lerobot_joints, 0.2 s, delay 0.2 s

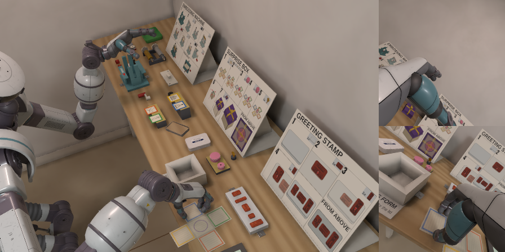R joints 40 76 2 115 67 -68 23, 661 -498 870, 0 0 -100, 100 6 0, 47, tips 21 21 153, 33 86 154, 9 90 155. L joints 68 19 -1 132 23 -64 85, 749 171 1198, 65 -76 -5, -74 -61 -28, 119, tips 21 13 152, 30 -130 154, 6 -130 154. Torso joints 307. Camera 441 -1375 2011, 21 74 -64, 92 -38 -12
{"right_j1.pos": 40.4, "right_j2.pos": 76.1, "right_j3.pos": 1.7, "right_j4.pos": 115.3, "right_j5.pos": 66.8, "right_j6.pos": -68.0, "right_j7.pos": 22.6, "right_grip.pos": 40, "right_thumb_x.pos": 21.2, "right_thumb_y.pos": 20.8, "right_thumb_z.pos": 153.4, "right_index_x.pos": 33.0, "right_index_y.pos": 86.4, "right_index_z.pos": 154.3, "right_middle_x.pos": 8.7, "right_middle_y.pos": 90.2, "right_middle_z.pos": 154.5, "left_j1.pos": 67.9, "left_j2.pos": 19.2, "left_j3.pos": -1.1, "left_j4.pos": 132.5, "left_j5.pos": 22.8, "left_j6.pos": -64.0, "left_j7.pos": 85.2, "left_grip.pos": 100, "left_thumb_x.pos": 21.3, "left_thumb_y.pos": 13.5, "left_thumb_z.pos": 151.9, "left_index_x.pos": 29.9, "left_index_y.pos": -129.6, "left_index_z.pos": 153.6, "left_middle_x.pos": 5.8, "left_middle_y.pos": -130.1, "left_middle_z.pos": 154.5, "t1.pos": 306.6}

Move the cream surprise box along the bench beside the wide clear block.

{"right_j1.pos": 40.1, "right_j2.pos": 76.2, "right_j3.pos": 2.2, "right_j4.pos": 115.5, "right_j5.pos": 66.8, "right_j6.pos": -67.8, "right_j7.pos": 22.7, "right_grip.pos": 27, "right_thumb_x.pos": 22.2, "right_thumb_y.pos": 36.1, "right_thumb_z.pos": 151.2, "right_index_x.pos": 32.6, "right_index_y.pos": 83.1, "right_index_z.pos": 153.3, "right_middle_x.pos": 8.7, "right_middle_y.pos": 84.7, "right_middle_z.pos": 153.1, "left_j1.pos": 68.0, "left_j2.pos": 19.2, "left_j3.pos": -1.1, "left_j4.pos": 132.5, "left_j5.pos": 22.8, "left_j6.pos": -64.0, "left_j7.pos": 85.2, "left_grip.pos": 100, "left_thumb_x.pos": 21.3, "left_thumb_y.pos": 13.5, "left_thumb_z.pos": 151.9, "left_index_x.pos": 29.9, "left_index_y.pos": -129.6, "left_index_z.pos": 153.6, "left_middle_x.pos": 5.8, "left_middle_y.pos": -130.1, "left_middle_z.pos": 154.5, "t1.pos": 306.4}
